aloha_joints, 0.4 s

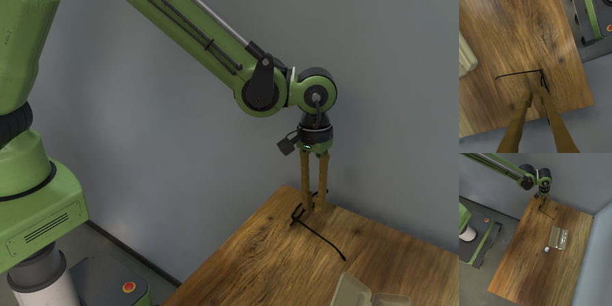R joints 64 34 128 -6 83 127, 362 -706 51, -5 -15 -99, 17 97 -15, 13. Torso joints 173. Camera -225 -911 551, 68 51 -53, 60 -80 0
[1.115, 0.601, 2.237, -0.097, 1.454, 2.210, 0.14, 0.173]

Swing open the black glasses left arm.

[1.116, 0.605, 2.236, -0.096, 1.453, 2.192, 0.14, 0.173]
